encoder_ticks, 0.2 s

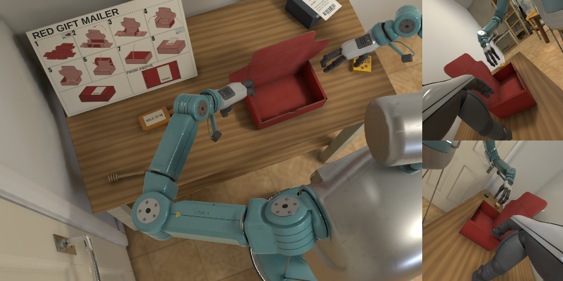R joints 51 61 -59 110 98 -50 -45, 425 -181 882, 2 17 -99, 23 96 17, 86, tips 15 -4 125, 21 95 127, 4 98 125. L joints 54 57 -61 108 100 -48 -44, 443 152 896, 4 -23 -97, -23 94 -23, 81, tips 15 1 124, 21 -95 125, 4 -96 125. Torso joints 299. Base. Camera 41 438 2139, 26 -13 -96, -42 -91 1
2631,2737,1371,3298,3165,1480,1539,86,15,-4,125,21,95,127,4,98,125,2666,2693,1353,3275,3180,1504,1547,81,15,1,124,21,-95,125,4,-96,125,299,0,0,2048

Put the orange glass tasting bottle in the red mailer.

2599,2807,1379,3285,3151,1517,1566,86,15,-1,125,21,99,126,4,98,125,2660,2771,1331,3314,3144,1576,1641,79,15,0,124,21,-94,126,4,-94,125,299,0,0,2048
